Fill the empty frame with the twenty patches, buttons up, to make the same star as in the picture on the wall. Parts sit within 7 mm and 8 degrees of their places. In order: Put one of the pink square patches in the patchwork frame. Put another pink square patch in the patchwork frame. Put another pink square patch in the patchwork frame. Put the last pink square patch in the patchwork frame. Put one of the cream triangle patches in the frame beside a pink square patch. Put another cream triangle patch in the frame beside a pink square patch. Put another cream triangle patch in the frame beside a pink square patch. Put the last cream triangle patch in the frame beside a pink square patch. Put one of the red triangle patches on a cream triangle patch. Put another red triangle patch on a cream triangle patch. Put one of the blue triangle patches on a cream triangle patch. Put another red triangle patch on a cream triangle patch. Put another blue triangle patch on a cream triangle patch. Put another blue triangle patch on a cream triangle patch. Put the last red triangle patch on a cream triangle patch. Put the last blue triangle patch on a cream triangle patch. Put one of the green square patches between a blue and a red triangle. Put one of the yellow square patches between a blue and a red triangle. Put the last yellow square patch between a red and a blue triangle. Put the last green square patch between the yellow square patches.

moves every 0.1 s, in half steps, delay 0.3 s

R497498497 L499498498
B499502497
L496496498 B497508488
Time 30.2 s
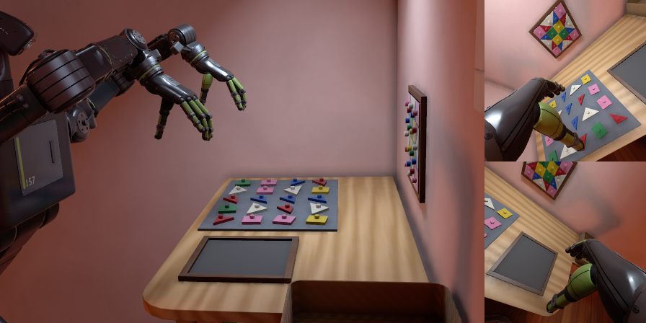C513 R463555558500600500597500477096t515488623i521606624m504606625r487607622l472604602e422517488 L481551642500600500403500523096t515512623i521394624m504394625r487393622l472396602e400531688

B494515476
R497498505 B491523464
B489530454
B487536445
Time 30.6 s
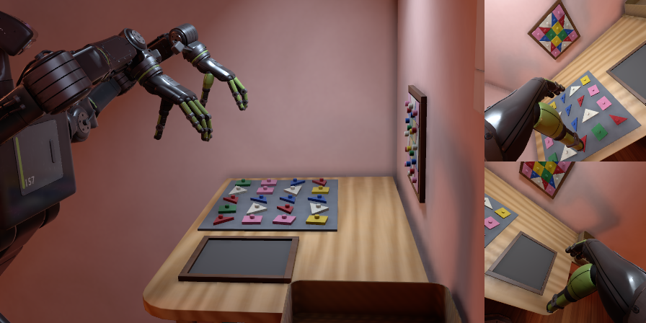C513 R463555557500600500597500474096t515488623i521606624m504606625r487607622l472604602e421517489 L483551640500600500403500526096t515512623i521394624m504394625r487393622l472396602e401531689

B486540437
B485544431
B484547427
B484549425
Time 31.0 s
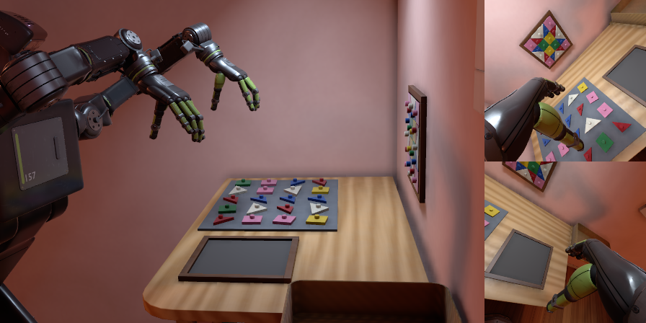C513 R459555557500600499592500460096t515488623i521606624m504606625r487607622l472604602e409517495 L491551636500600500408500540096t515512623i521394624m504394625r487393622l472396602e417532695

L499498498 B484549424
B484548425
B484546429
B485542435
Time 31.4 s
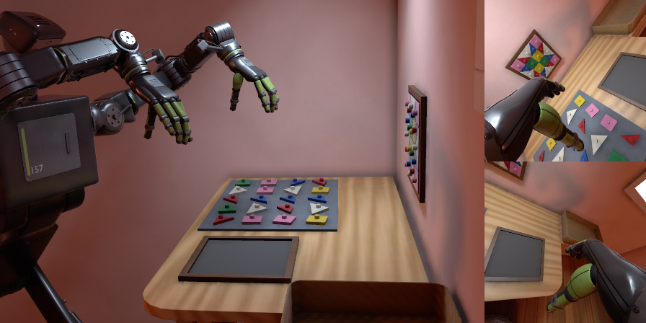C513 R454555556500600500580500440096t515488623i521606624m504606625r487607622l472604602e391517507 L503551626500600500420500559096t515512623i521394624m504394625r487393622l472396602e443531700

B487537441
B489532450
B490526460
B493519471
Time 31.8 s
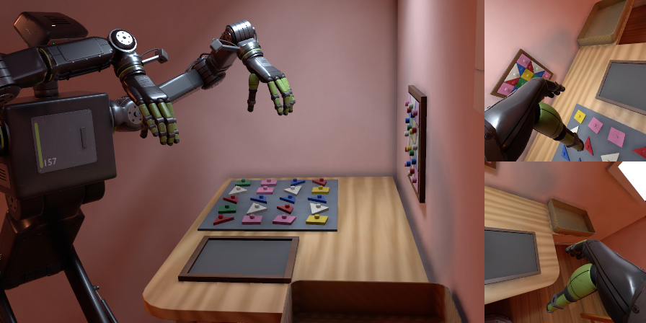C513 R449555557499600500566500425096t515488623i521606624m504606625r487607622l472604602e377517522 L513551615500600500434500575096t515512623i521394624m504394625r487393622l472396602e470531700

B496511482
hold
hold
hold
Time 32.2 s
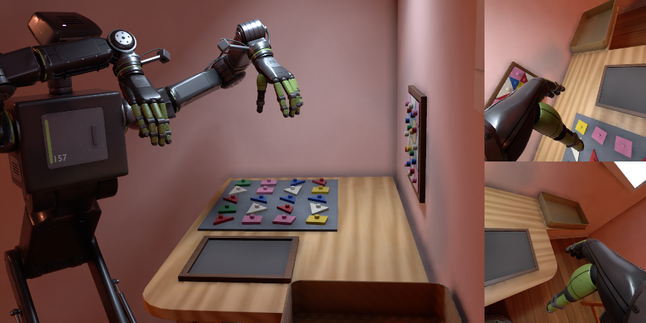C513 R447555558499600500557500418096t515488623i521606624m504606625r487607622l472604602e370517532 L516551608500600500443500582096t515512623i521394624m504394625r487393622l472396602e485531696

hold
hold
R500496503 L500496503
R497488500e501490502 L497488500e500492500
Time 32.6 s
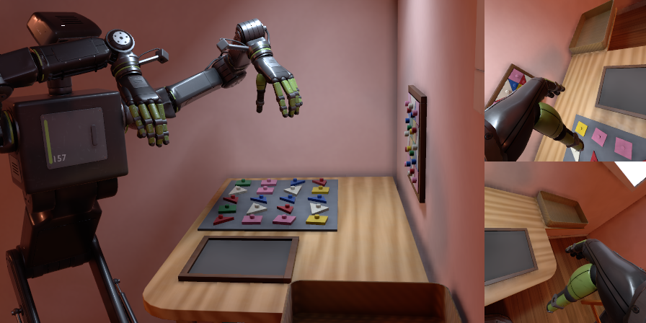C513 R446555557500600500557500418096t515488623i521606624m504606625r487607622l472604602e369517533 L516551607500600500443500582096t515512623i521394624m504394625r487393622l472396602e487531696

R494474500e500476500 L494472500e500478500
R494460500e501462502 L494458500e500464500
R497450500e503456503 L497448500e499454498
R497446500e503454503 L497446500e499454498
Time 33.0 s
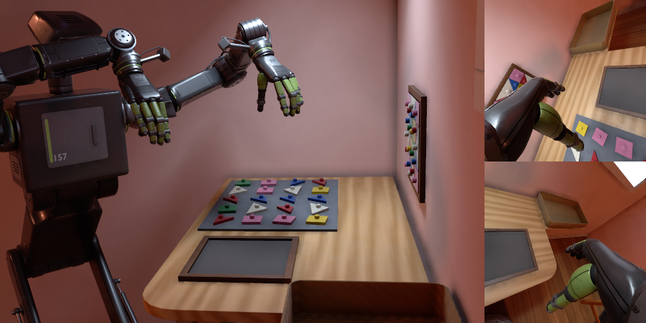C513 R447553557499600500557500418096t515488623i521606624m504606625r487607622l472604602e370516533 L516549607500600500443500582096t515512623i521394624m504394625r487393622l472396602e487530696

R497454503e503456503 L497454500e500460500
R497458503e503460503 L496458501e500462500
R496460501e503462500 L496460501e500464500
R497460500e503462500 L496460501e501464502
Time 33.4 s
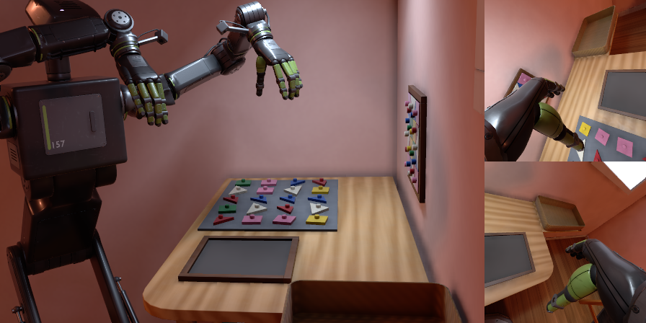C513 R447542557499600500556500417096t515488623i521606624m504606625r487607622l472604602e369507534 L516538607500600500443500582096t515512623i521394624m504394625r487393622l472396602e486520696

R497458500e503460500 L497458500e501464502
R496460501e503460500 L497460500e503464500
R496470501e503464497 L498468501e504472502
R497486500e503478500 L496484501
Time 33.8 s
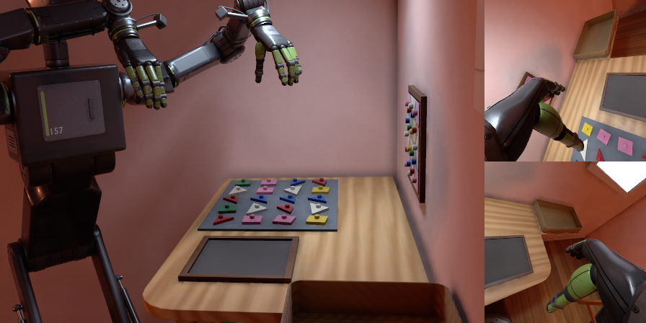C513 R447534557499600500557500418096t515488623i521606624m504606625r487607622l472604602e369498534 L516530607500600500443500582096t515512623i521394624m504394625r487393622l472396602e486511696

Re503496500
hold
hold
hold
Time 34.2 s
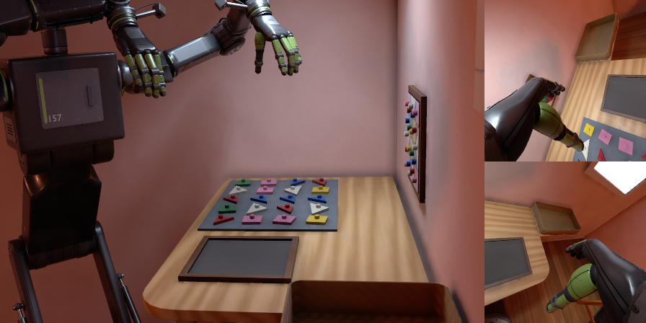C513 R447529557499600500557500418096t515488623i521606624m504606625r487607622l472604602e369491533 L516525607500600500443500582096t515512623i521394624m504394625r487393622l472396602e487505696

hold
Li499500500m500504500
Li498500500m500524497r500516501l500505502
Li496500500m501550480r500543492l502529507
Li495500500m502554456r502562465l506558491
Lm502533457r503547448l507558463
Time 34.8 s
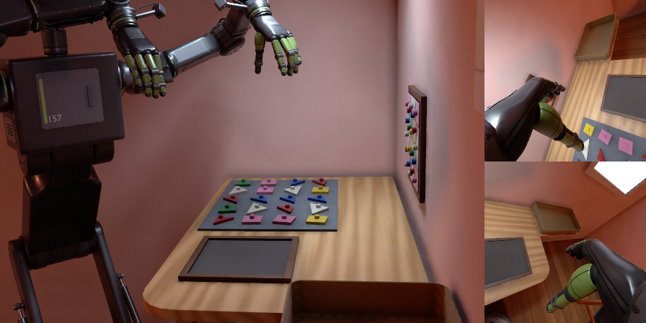C513 R447529557499600500557500418096t515488623i521606624m504606625r487607622l472604602e369491533 L516525607500600500443500582096t515512623i521394624m504395625r487393622l472396602e487505696

Lm501512474l505532455
Ll501507467
Lm500501495l500500490
Lr500500496l500499495
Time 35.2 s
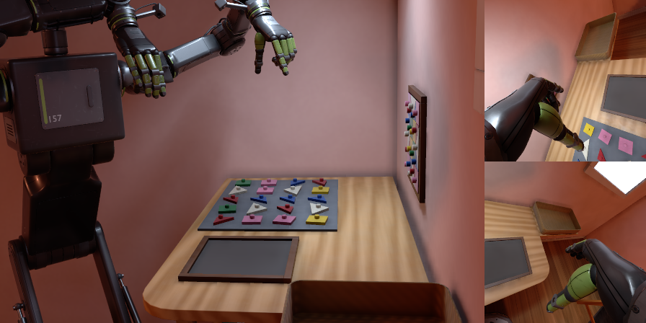C513 R447529557499600500557500418096t515488623i521606624m504606625r487607622l472604602e369491533 L516525607500600500443500582073t515512623i516395624m506454586r489457589l478455593e487505696

L498498501m500500497r500500498l501500498
L500500500499502498500r500500498
L503504497497504500500r500500499l500500499
L505510496494504502500e512532498
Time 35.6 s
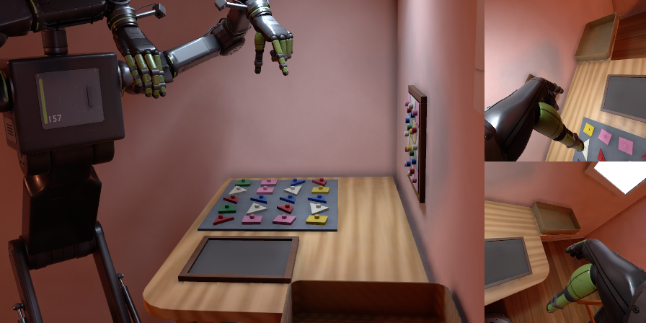C513 R447529557499600500557500418096t515488623i521606624m504606625r487607622l472604602e369491533 L516525607500600500443500582071t515512623i515396624m506456575r490460569l479462562e487505696

L509516495493504501500r500499499e516548497
L515520496490506501500e514554498
L517524499487506500500e511562501
L521528503486504499500e508574504
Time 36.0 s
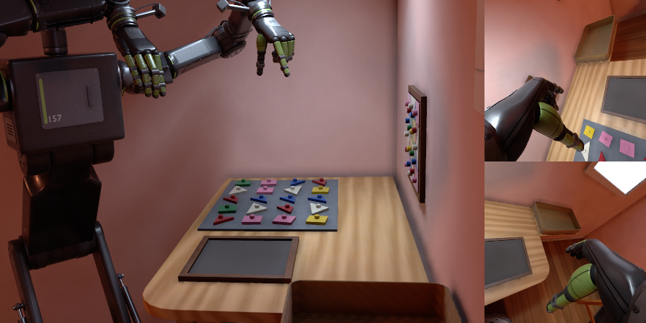C513 R447529557499600500557500418096t515488623i521606624m504606625r487607622l472604602e370491533 L517526606499600497445502584071t515512623i515396624m506456574r490460567l479461559e488509696

Re503500503 L525534508484500500500e504582502
L531542516484498503500
L539552530486494502500
L542556541484490500500e479598510
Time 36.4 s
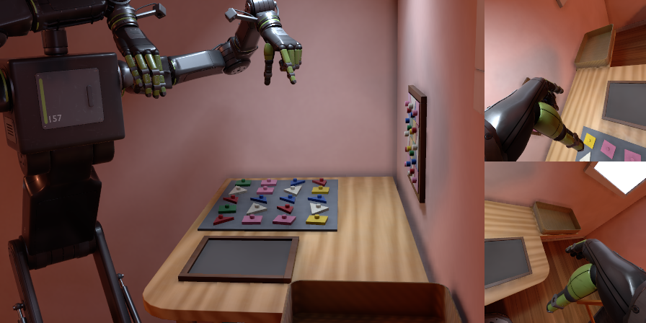C513 R447529557499600500557500418096t515488623i521606624m504606625r487607622l472604602e370491533 L522532606499599488449509585071t515512623i515396624m506456574r490460566l479461559e491522696

L542566553486486502500e466598515
L541576570488482502500e454596520
R496498501 L539584587491476502500e443594522
L533592605496472501500e431588524
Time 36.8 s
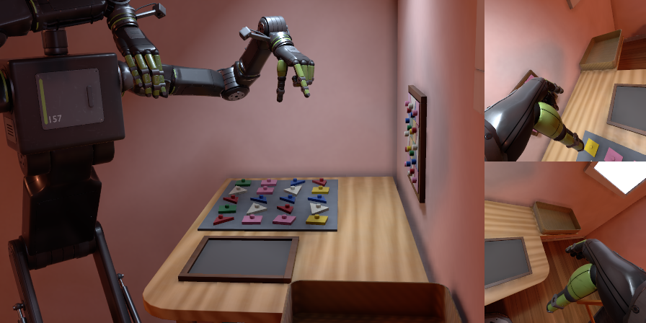C513 R447529557499600500557500418096t515488623i521606624m504606625r487607622l472604602e369491533 L531543611498597476445519581071t515512623i515396624m506456574r490460566l479461559e488543697

L525598620498470501500e421580524
L512602633503466503500
L499602645508464506500
L484600652512466505500
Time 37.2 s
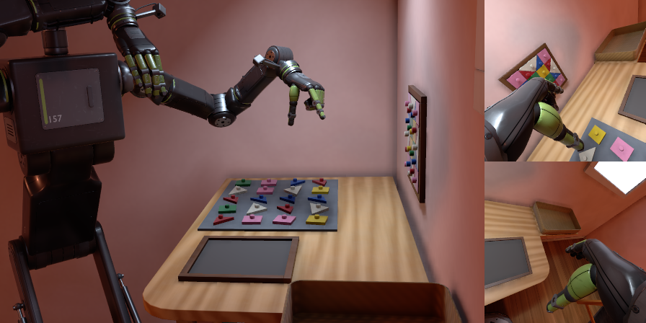C513 R447529557499600500557500418096t515488623i521606624m504606625r487607622l472604602e369491533 L541562630502595469431524569071t515512623i515396624m506456574r490460566l479461559e476564702

L468594655515466506500
L454584654516466507500
L445574646518468509500
L438562635518472509500e421514512
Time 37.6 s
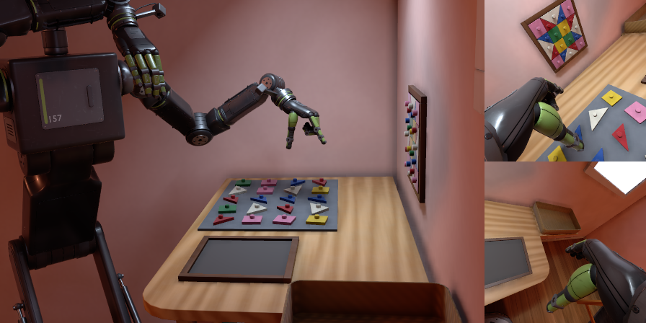C513 R447529557499600500557500418096t515488623i521606624m504606625r487607622l472604602e369491533 L542585661506596473415519549071t515512623i515396624m506456574r490460566l479461559e455579707

L435550622518476509500e430510507
L438538607516478507500e439502505
L444528589515482506500e449498504
L452520567512486505500e461498504
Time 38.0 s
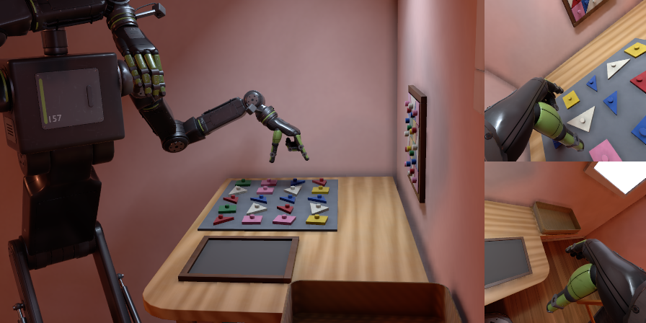C513 R446529557499600500557500418096t515488623i521606624m504606625r487607622l472604602e369491533 L531603695505599487404509528071t515512623i515396624m506456574r490460566l479461559e435583711

L465512545508490506500e474498503
L479504525
L492500509503498500500
L499498498
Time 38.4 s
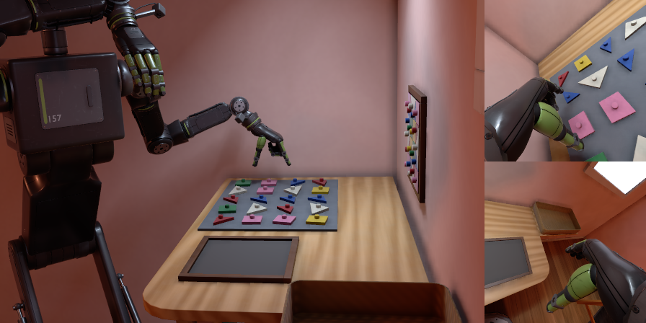C513 R446529557499600500557500418096t515488623i521606624m504606625r487607622l472604602e369491533 L518610716502600498401502515071t515512623i515396624m506456574r490460566l479461559e422584712

hold
hold
L499498498
hold
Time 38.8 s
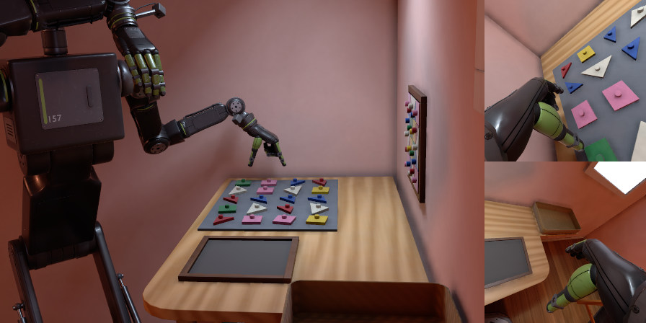C513 R446529557499600500557500418096t515488623i521606624m504606625r487607622l472604602e369491533 L516611720500600500401500512071t515512623i515396624m506456574r490460566l479461559e420584712

L499496498
L497496497
L497496497
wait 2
Lt500489501i500512501
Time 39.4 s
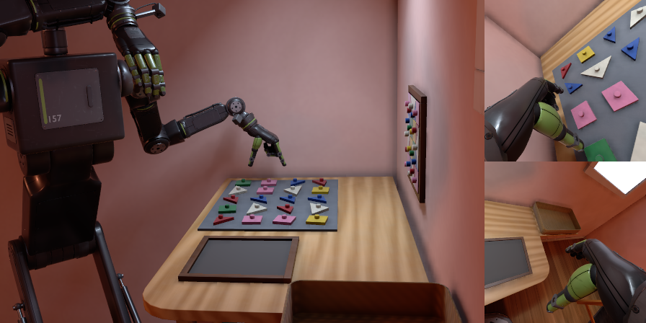C513 R446529557499600500557500418096t515488623i521606624m504606625r487607622l472604602e369491533 L516611719500600500401500512071t515512623i515396624m506456574r490460566l479461559e420584712

L499498498
L499500498t500487500i500512498
L499502498t500490496i500510489
L499504498t500488490i501513483
L499506498t501488484i501511486
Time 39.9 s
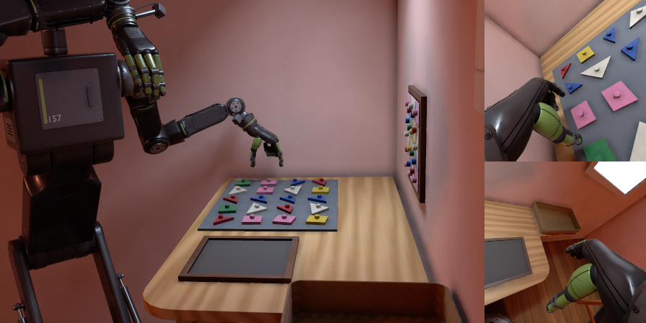C513 R446529557499600500557500418096t515488623i521606624m504606625r487607622l472604602e369491533 L516611719500600500401500512055t515502624i515408626m506456574r490460566l479461559e420584712

L497508500t501490486i501510492
L497508500t501489492i501510498
L499508498t501490497i501506499
L499508498t500495499i500504500
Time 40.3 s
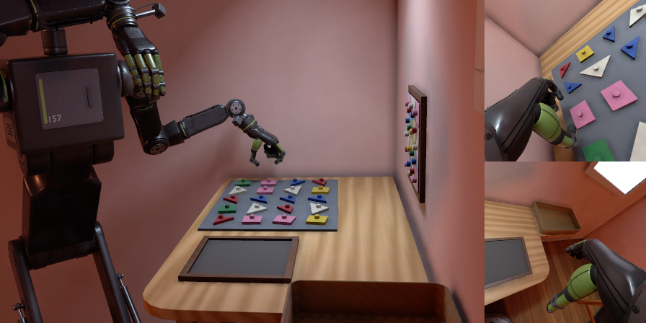C513 R446529557499600500557500418096t515488623i521606624m504606625r487607622l472604602e369491533 L516613719500600500401500512032t516486612i516424609m506456574r490460566l479461559e420584712

L499510498i500502500
L499510498
L499510498t500497500
L497510500500502500500t500499499i500502499
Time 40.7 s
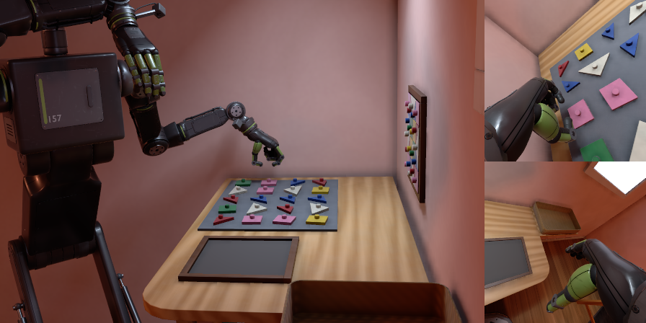C513 R446529557499600500557500418096t515488623i521606624m504606625r487607622l472604602e369491533 L516615719500600500401500512018t517477606i517431608m506456574r490460566l479461559e420585711

L497510500t500494498i501507497m500500498r500500497l500499498
L499510498t500499499i500502499m501500500r500500499l501500500
L499510498t501494499i501504499m500500498r500500498l500500499
L499510498t500501502i499496502m500500501r500500501l500500501
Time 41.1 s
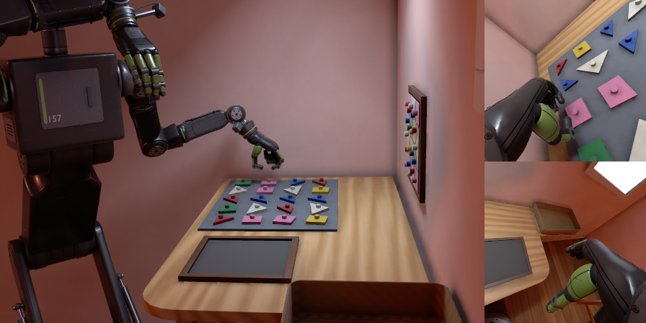C513 R446529557499600500557500418096t515488623i521606624m504606625r487607622l472604602e369491533 L515618719500600500401500513016t517475606i517433607m506456574r490460566l479461559e419585710

L499508498l500500501
L499508498t500503501
L499506498m500500501
L499506498
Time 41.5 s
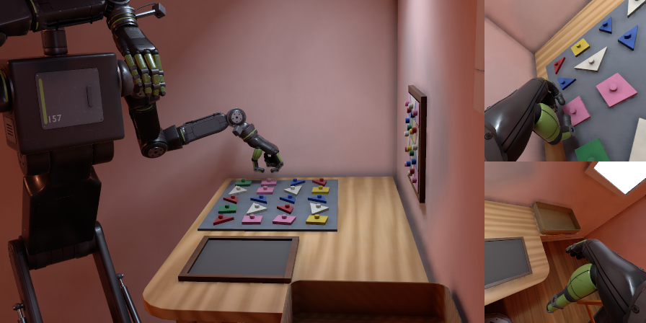C513 R446529557499600500557500418096t515488623i521606624m504606625r487607622l472604602e369491533 L516621719500600500401500513011t517472606i518435607m506456573r490460565l479461559e419586709

L499504498
L497504500
hold
L499500498
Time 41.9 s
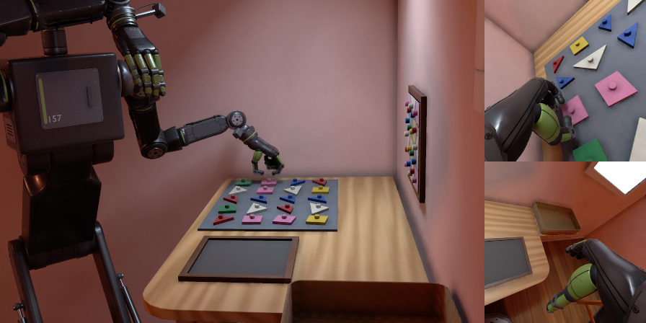C513 R446529557499600500557500418096t515488623i521606624m504606625r487607622l472604602e369491533 L516623719500600500401500513015t517474606i517433608m506457574r490460566l479461559e419587709

hold
hold
hold
L500498497
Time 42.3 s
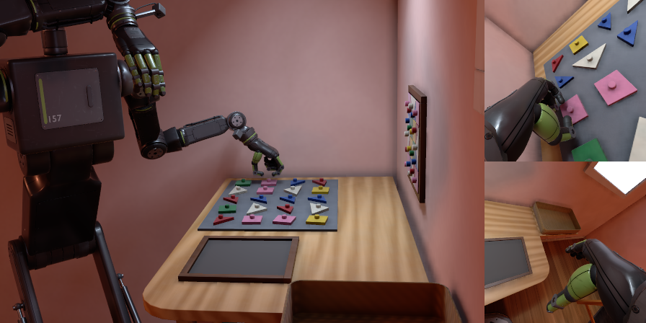C513 R446529557499600500557500418096t515488623i521606624m504606625r487607622l472604602e369491533 L516624719500600500401500513015t517474606i517433608m506457574r490460566l479461559e419587708

L502498496501502502500
L503500495
L503500495
hold
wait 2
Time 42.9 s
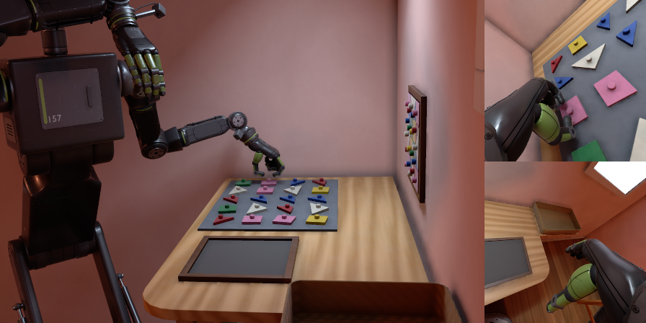C513 R446529557499600500557500418096t515488623i521606624m504606625r487607622l472604602e369491533 L516624718499600500401499514015t517474606i517433608m506457574r490460566l479461559e420587709

L500510500t501495500i501505500
L500520500
L499518498t500496500i500505500
L499508498t500498500i500505500
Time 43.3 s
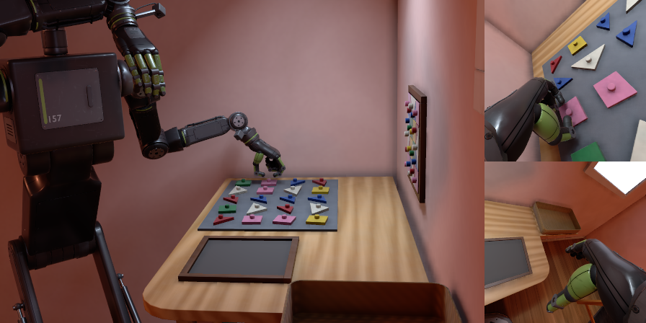C513 R446529557499600500557500418096t515488623i521606624m504606625r487607622l472604602e369491533 L517624718500600500401500514014t517474606i517433608m506457574r490460566l479461559e420587708

Li501505500
Lt500498500i501505500
Lt500497500i501505500
Li500503500
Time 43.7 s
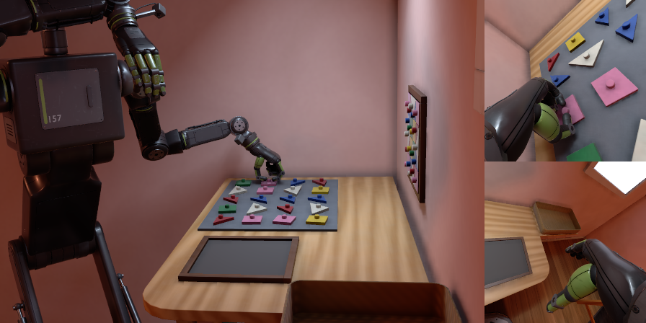C513 R447529557499600500557500418096t515488623i521606624m504606625r487607622l472604602e369491533 L517628718499600500401499514006t518469606i518439608m506457574r490460566l479461559e420588707

Lt500499499i500502498m500500499
Lt501497498i501504497m500500497r500500497l500500498
L499490498l501500497
L499478496500502500500t501495498i501506498m500500497r500500497
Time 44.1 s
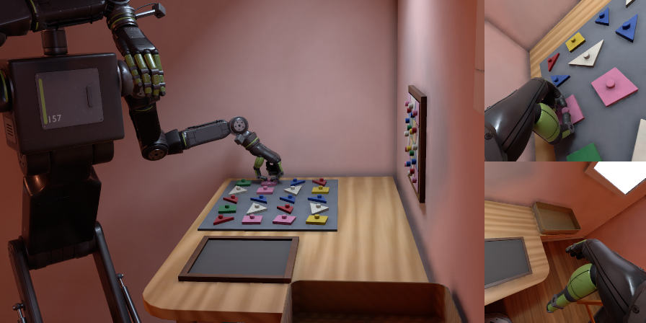C513 R446529557499600500557500418096t515488623i521606624m504606625r487607622l472604602e369491533 L517628718500600500401500514003t517467607i519442609m506457574r490460566l479461559e420588707

L499466483500506500500t500496498m500500497r500500497l501499497
L497460466499508498500i500505497m500500497
L497462440499514498500t499498499i500504498m500500497r500500497l500500498
L497470419500522500500i500503498m500500497r499499498l500499498
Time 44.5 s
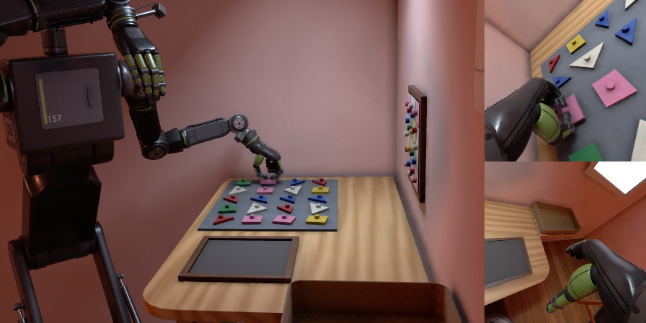C513 R447529557499600500557500418096t515488623i521606624m504606625r487607622l472604602e369491533 L517625718499600500401499515002t518467606i519443609m506456571r490460562l479461557e420587708

L497480403498526501500m500500499l500499499
L496488396498526501500r500499500
L495494395500526500500
L497496393500528500500e520516483
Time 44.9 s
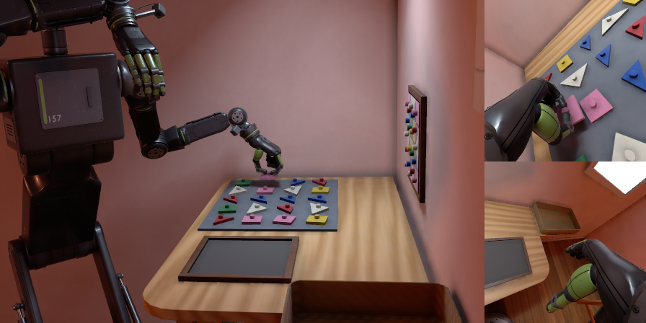C513 R446529557499600500557500418096t515488623i521606624m504606625r487607622l472604602e369491533 L516618703500600500404500528002t517467606i518443609m506456567r490459559l479460554e420587709

L495498395498528501500
L495498395497526500500t500499499i501504498m500500501r499500501l500501501
L495498395499526498500
L495496395500528500500
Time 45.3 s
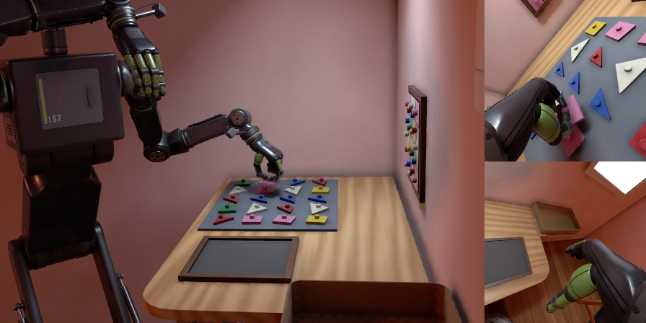C513 R446529557499600500557500418096t515488623i521606624m504606625r487607622l472604602e370491533 L515617680499600501412499547002t517467606i518442609m506456567r490459559l479459554e423589706

L495496395498528501500
L496498396499528498500
L495498395499528498500t500498499
L495496395498526501500i501505497m500500499r500500499l501499499
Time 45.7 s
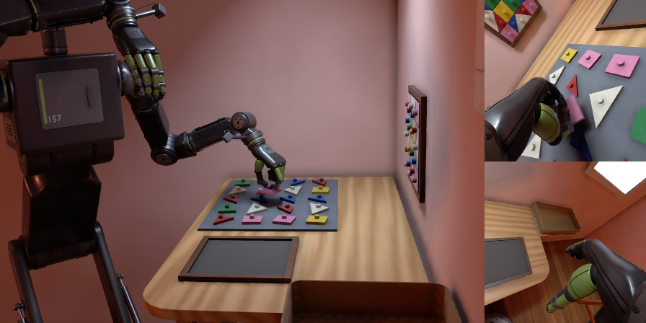C513 R447529557499600500557500418096t515488623i521606624m504606625r487607622l472604602e370491533 L514617656499600501423499564002t517467606i519443609m506456568r490459560l478460555e431592703

L494496396498526501500t501497499m500499498r500499498
L494498396499528498500t501496498i501506496m500500497l500499498
L494498396499528498500m500500497r500499498e556508448
L494496396499526498500t500496498m500499497r500499498l500499498e555506441
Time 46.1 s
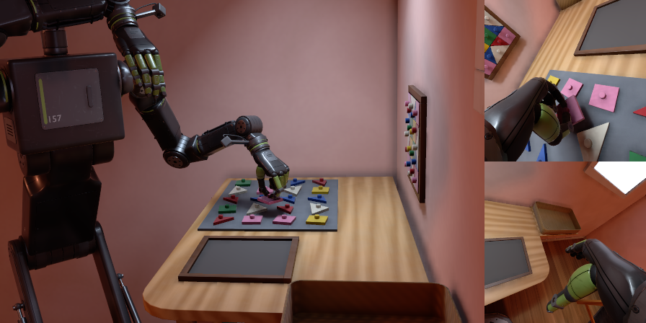C513 R447529557499600500557500418096t515488623i521606624m504606625r487607622l472604602e370491533 L514617633499600501438499579002t517467606i519443609m506456567r490459560l479460554e442593697

L495496395499526498500r500499498e554502437
L494496396498528501500
L494496396498528501500
L494496396499528498500
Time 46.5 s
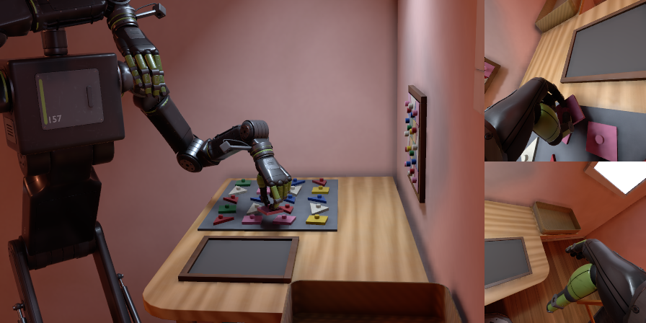C513 R447529557499600500557500418096t515488623i521606624m504606625r487607622l472604602e370491533 L513618610500600501456499590003t518467606i519443608m506455564r490457557l478458552e455594686

L494496396499526498500
L492496394497526500500
L491496396497528500500
L491496396497528500500
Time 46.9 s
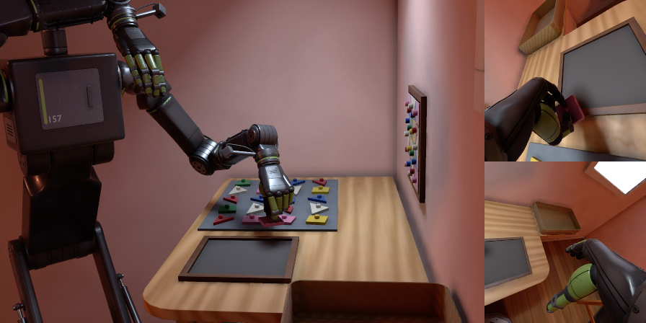C513 R447529557499600500557500418096t515488623i521606624m504606625r487607622l472604602e370491533 L512618587500600501476499597003t518467606i518443608m506455563r490457557l478458551e467593670

L494496396499526498500
L495496397499526498500
L493500404499526498500
L492506413499522498500
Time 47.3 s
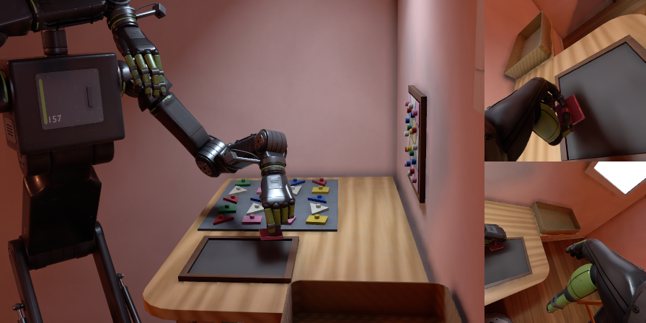C513 R447529557499600500557500418096t515488623i521606624m504606625r487607622l472604602e370491533 L511618563499600501497499600003t518467606i518443608m506455563r490457557l478458551e473590650

L493514435498516501500
L495518460498512501500
L497516481499506498500
L498510494t500497499i501505497r500500499
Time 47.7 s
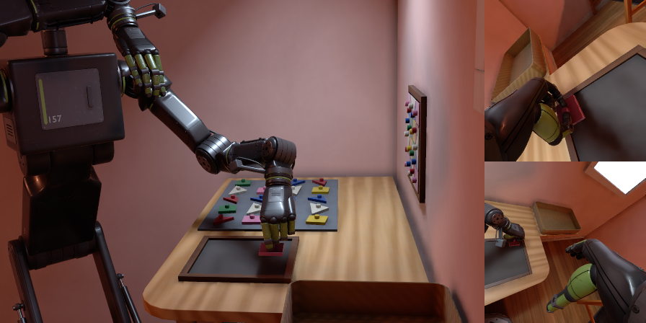C513 R447529557499600500557500418096t515488623i521606624m504606625r487607622l472604602e370491533 L511619542500600501515499599003t518467606i518443608m506455563r490457557l478458551e476582629

L497504500t500499499i501504498m500500501r500500501
L497500503m500501503r500501502l501501502
Lr500501503
Lm500501503l501501502
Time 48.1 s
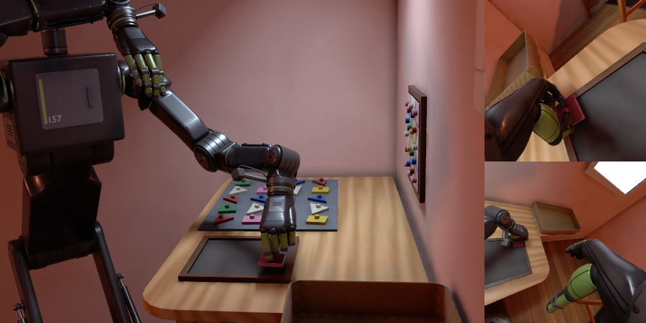C513 R447529557499600500557500418096t515488623i521606624m504606625r487607622l472604602e370491534 L511623538500600500519500598003t518467607i519443608m506455563r490457557l478458551e475579623

hold
hold
hold
L497496503
hold
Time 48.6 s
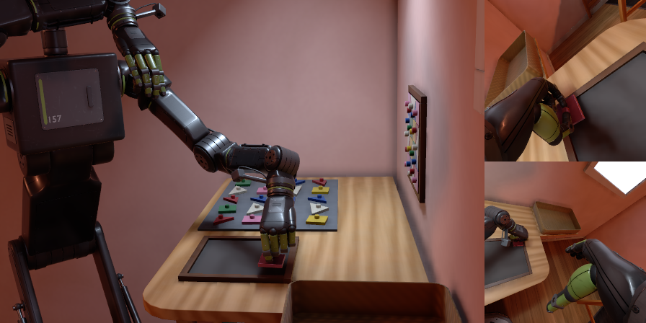C513 R447529557499600500557500418096t515488623i521606624m504606625r487607622l472604602e370491534 L511623539500600500519500598003t518467606i519443608m506456567r490458560l479459554e475579623

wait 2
L496500501
L497504500500498500500
L497508500500496500500
L498508501500494500500
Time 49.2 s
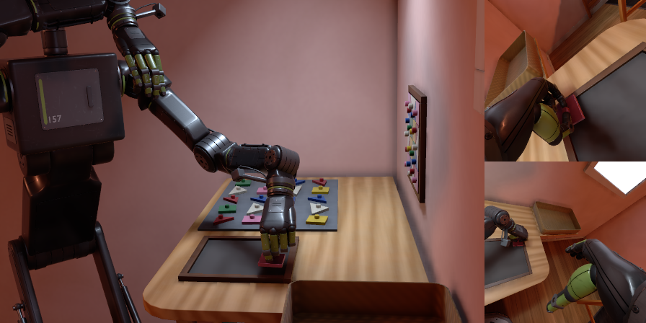C513 R447529557499600500557500418096t515488623i521606624m504606625r487607622l472604602e370491534 L511623539500600500519500598003t518467606i519443608m506456567r490458560l479459554e475579623

L498508501
L497508500
L497508500
L497508500
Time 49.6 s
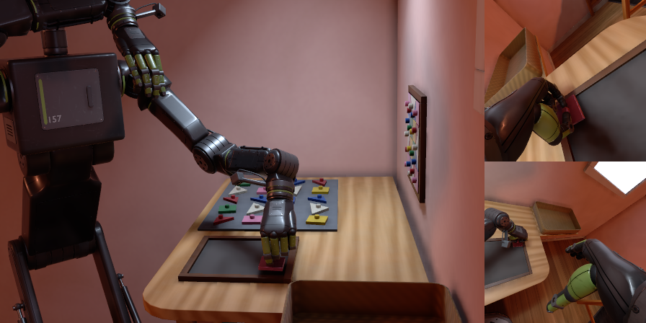C513 R447529557499600500557500418096t515488623i521606624m504606625r487607622l472604602e370491534 L511625539499600500515500599003t518467606i519443608m506456567r490458560l479459554e475580623

L499506498
L500504497
L500502497
L499500498
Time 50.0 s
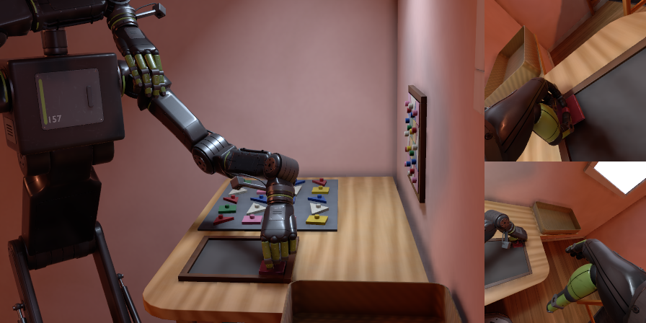C513 R447529557499600500557500418096t515488623i521606624m504606625r487607622l472604602e370491534 L511628539499600500515500599003t518467606i519443608m506456567r490458560l479459554e474580623

L497500500
L497500500
hold
hold
